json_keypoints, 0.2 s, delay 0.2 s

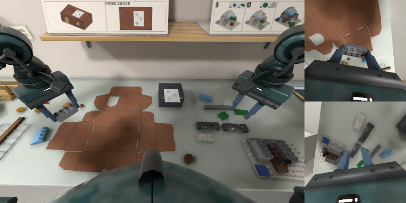R 356 -290 157, 1 -1 -100, 78 63 0, 35. L 360 290 152, 0 0 -100, -78 62 0, 62. Base. Head 0 46. Camera 110 0 454, 70 0 -72, 0 -100 0
{"right": {"points": [355.7, -288.7, 276.8, 335.0, -307.6, 156.9, 377.9, -272.7, 156.7]}, "left": {"points": [359.9, 289.9, 272.3, 328.0, 316.0, 152.3, 392.6, 265.0, 152.3]}, "base": [0.0, 0.0, 0.000], "head": [0.000, 0.798]}

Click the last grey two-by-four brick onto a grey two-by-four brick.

{"right": {"points": [356.2, -288.8, 276.6, 335.5, -307.7, 156.7, 378.3, -272.7, 156.5]}, "left": {"points": [360.1, 290.0, 272.2, 332.1, 313.0, 152.2, 388.8, 268.2, 152.1]}, "base": [-9.9, -66.7, -0.001]}
